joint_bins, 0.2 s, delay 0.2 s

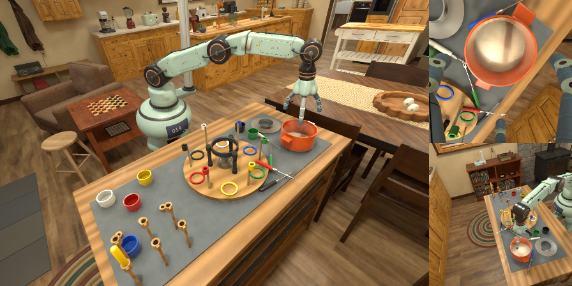R joints -28 58 32 -4 81 30, 617 322 191, 6 2 -100, 100 -4 5, 142, tips 0 -81 146, 70 41 147, -70 41 147. Torso joints 284. Base. Camera 973 -453 639, -62 49 -61, 65 75 -6

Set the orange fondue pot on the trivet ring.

128 127 129 128 128 128 255 128 128 128 128 128 128 128 128 128 128 128 134 128
